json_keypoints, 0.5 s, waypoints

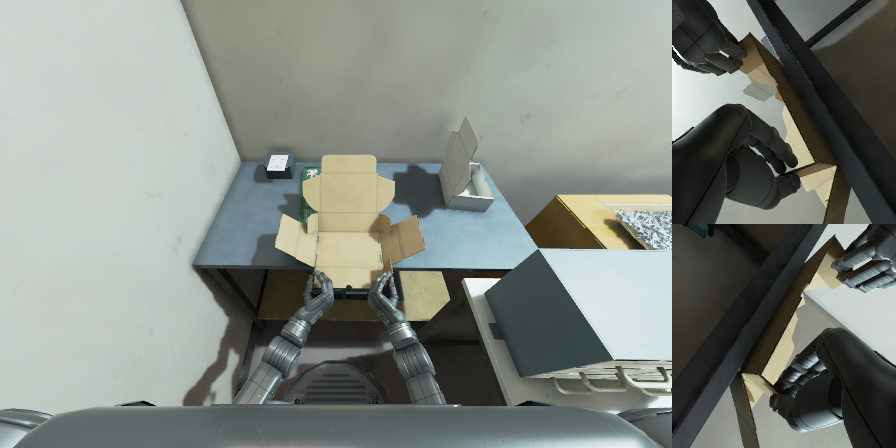R 372 -154 41, 93 -36 0, 36 93 3, 0, tips 15 37 124, 17 51 125, 3 49 124, -13 47 121, -28 49 110. L 376 58 40, 99 17 -1, -17 99 -3, 5, tips 14 -32 125, 21 -52 125, 5 -53 124, -12 -53 121, -27 -51 110. Base. Head 0 50. Camera 64 0 664, 64 0 -76, 0 -100 0
{"right": {"points": [259.7, -111.4, 41.9, 368.3, -163.4, 41.1, 375.4, -144.7, 41.6], "thumb": [14.6, 37.3, 123.6], "index": [17.0, 50.8, 124.6], "middle": [3.1, 49.5, 124.3], "ring": [-13.0, 46.6, 121.1], "little": [-27.5, 49.3, 109.6]}, "left": {"points": [257.6, 38.5, 41.7, 373.8, 70.8, 39.9, 378.0, 45.9, 40.7], "thumb": [14.3, -32.5, 124.9], "index": [20.9, -52.4, 124.8], "middle": [4.5, -53.2, 124.4], "ring": [-12.5, -52.6, 120.9], "little": [-27.4, -50.8, 109.5]}, "base": [0.0, 0.0, 0.000], "head": [0.000, 0.872]}

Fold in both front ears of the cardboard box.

{"right": {"points": [260.1, -110.5, 42.2, 368.4, -163.2, 41.3, 375.8, -144.1, 41.9], "thumb": [17.7, 66.4, 109.6], "index": [19.7, 35.8, 117.8], "middle": [4.7, 43.1, 120.8], "ring": [-11.9, 46.5, 121.1], "little": [-27.6, 50.0, 109.5]}, "left": {"points": [260.2, 18.2, 77.4, 372.3, 56.8, 47.4, 377.7, 10.1, 44.6], "thumb": [15.6, -24.0, 123.4], "index": [21.0, -66.6, 125.0], "middle": [4.5, -66.6, 124.6], "ring": [-12.0, -66.8, 121.5], "little": [-27.8, -69.4, 109.6]}, "base": [0.0, 0.1, 0.000]}
